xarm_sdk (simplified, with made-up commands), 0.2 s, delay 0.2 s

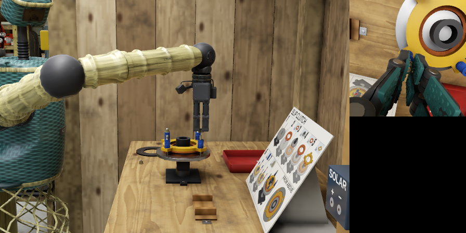R 771 -221 199, 1 0 -100, -8 100 0, 8. Base. Camera 881 -1688 512, -13 97 -19, 99 14 1
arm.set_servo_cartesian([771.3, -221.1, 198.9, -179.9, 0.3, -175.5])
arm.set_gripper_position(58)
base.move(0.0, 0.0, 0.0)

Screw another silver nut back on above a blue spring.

arm.set_servo_cartesian([771.5, -221.2, 192.9, -180.0, 0.3, -175.7])
arm.set_gripper_position(0)
